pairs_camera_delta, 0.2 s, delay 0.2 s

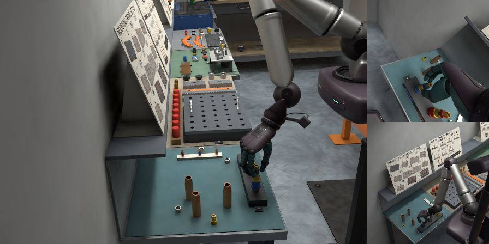R 218 142 1141, 6 89 45, -87 27 -41, 22, tips 15 28 124, 24 65 125, 6 65 125, -10 40 66, -22 39 59. Base. Camera 753, -6 -89 -45

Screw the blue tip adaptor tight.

position x=-1 y=-1 z=+4 rotation rx=-1.4 ry=-16.2 rz=-7.8 grip=+1 thumb thumb_x=+0 thumb_y=+0 thumb_z=+0 index index_x=+0 index_y=+0 index_z=+0 middle middle_x=+0 middle_y=+0 middle_z=+0 ring ring_x=+0 ring_y=+0 ring_z=+0 little little_x=+0 little_y=-1 little_z=-1 | base forward=+0 left=+0 turn_left=+0.0
